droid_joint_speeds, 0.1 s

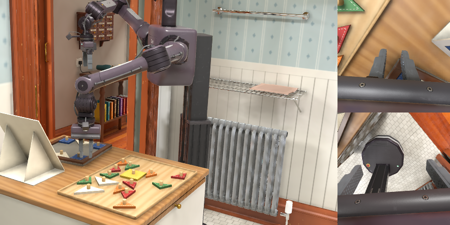R joints -41 141 60 114 -77 38 154, 423 -160 338, -4 3 -100, 10 -99 -4, 110. L joints 93 62 -116 87 -67 3 14, 480 395 69, 0 0 -100, 98 -20 0, 24. Torso joints 785. Base. Camera 631 2052 682, -27 -93 -25, -96 27 5

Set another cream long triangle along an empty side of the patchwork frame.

[-0.01, 0.00, 0.00, 0.01, 0.01, -0.01, 0.01, 0.00, 0.26, 0.10, -0.44, -0.54, 0.15, 0.42, -0.78, 0.78, 0.005, 0.000, 0.000, 0.00]
